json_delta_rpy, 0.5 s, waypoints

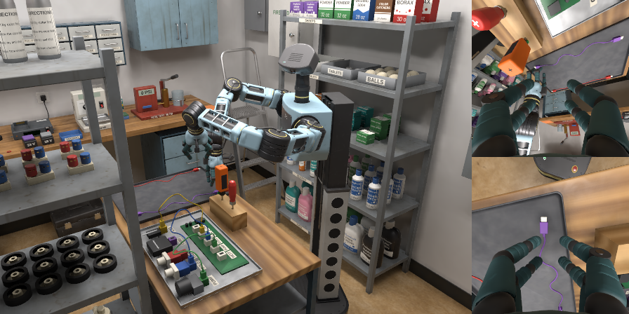R 450 11 78, 8 2 -100, -27 96 0, 26, tips 19 -21 131, 19 21 131, -19 21 131, -19 -21 131. L 508 183 297, 0 -47 -88, 100 -1 0, 48, tips 18 32 131, 19 -32 131, -19 -32 131, -19 32 131. Base. Camera 466 1571 884, -7 -91 -40, -100 9 -2

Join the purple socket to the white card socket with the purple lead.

{"right": {"position": {"x": 7.8, "y": -12.2, "z": -60.3}, "rotation": {"roll": -0.1, "pitch": 0.1, "yaw": -2.1}, "thumb": {"thumb_x": 0.0, "thumb_y": -0.7, "thumb_z": -0.1}, "index": {"index_x": 0.0, "index_y": -0.1, "index_z": 0.0}, "middle": {"middle_x": 0.0, "middle_y": 0.3, "middle_z": 0.1}, "ring": {"ring_x": 0.0, "ring_y": -0.3, "ring_z": 0.1}}, "left": {"position": {"x": 0.0, "y": 0.3, "z": 0.0}, "thumb": {"thumb_x": 0.0, "thumb_y": 0.2, "thumb_z": 0.0}, "index": {"index_x": 0.0, "index_y": -0.4, "index_z": 0.0}, "middle": {"middle_x": 0.0, "middle_y": -0.4, "middle_z": 0.0}, "ring": {"ring_x": 0.0, "ring_y": 0.4, "ring_z": 0.0}}, "base": {"forward": 0.0, "left": 0.1, "turn_left": 0.0}}
